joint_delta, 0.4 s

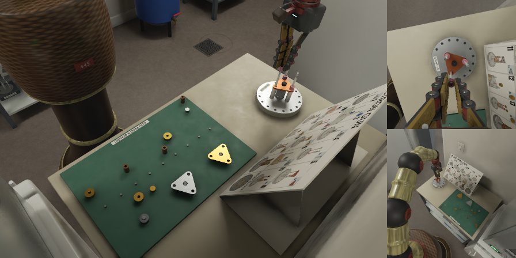R joints -33 45 25 60 0 51 -49, 644 405 166, -1 -1 -100, 99 -14 0, 11. Torso joints 411. Base. Camera 935 -236 666, -45 44 -78, 68 73 2

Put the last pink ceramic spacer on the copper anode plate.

R500509501495500496500489 B500500500
